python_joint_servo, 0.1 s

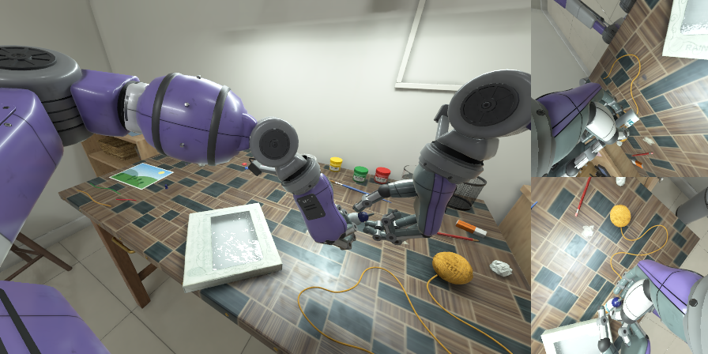R joints 147 24 -102 87 117 -76 150, 552 36 905, -2 78 -62, -1 -62 -78, 26, tips 15 26 124, 24 67 125, 6 67 125, -10 40 66. L joints -23 131 59 116 116 -37 -123, 547 72 878, 76 -40 -51, 65 47 60, 17, tips 16 -30 125, 24 -62 125, 5 -61 125, -10 -43 56. Torso joints 247. Camera 210 46 1153, 75 44 -50, 51 -86 0
right.servo_j([2.569, 0.414, -1.774, 1.526, 2.035, -1.318, 2.617])
right.gripper.move(0.026)
right.move_thumb(0.015, 0.026, 0.124)
right.move_index(0.024, 0.067, 0.125)
right.move_middle(0.006, 0.067, 0.125)
right.move_ring(-0.010, 0.040, 0.066)
left.servo_j([-0.397, 2.279, 1.033, 2.017, 2.025, -0.647, -2.152])
left.gripper.move(0.017)
left.move_thumb(0.016, -0.030, 0.125)
left.move_index(0.024, -0.062, 0.125)
left.move_middle(0.005, -0.061, 0.125)
left.move_ring(-0.010, -0.043, 0.056)
torso.move(0.247)

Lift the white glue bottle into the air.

right.servo_j([2.570, 0.414, -1.773, 1.527, 2.036, -1.318, 2.618])
right.gripper.move(0.025)
right.move_thumb(0.015, 0.028, 0.124)
right.move_index(0.024, 0.065, 0.125)
right.move_middle(0.006, 0.065, 0.125)
right.move_ring(-0.010, 0.040, 0.065)
left.gripper.move(0.002)
left.move_thumb(0.019, -0.059, 0.113)
left.move_index(0.022, -0.050, 0.121)
left.move_middle(0.005, -0.046, 0.118)
